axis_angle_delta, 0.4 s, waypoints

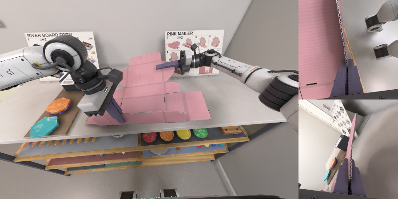R 659 -76 149, 14 96 -24, 38 -28 -88, 2. L 372 94 89, -1 -25 -97, -99 13 -3, 2. Base. Camera 151 -3 422, 70 -3 -72, -4 -100 0

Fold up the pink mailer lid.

right position: -1.3 0.9 2.1; rotation: 0.07 -0.94 0.34 17.8; gripper: 0.0
left position: 1.2 -0.8 -1.1; rotation: 0.71 -0.27 0.65 4.3; gripper: 0.0
base: 0.0 0.0 0.0
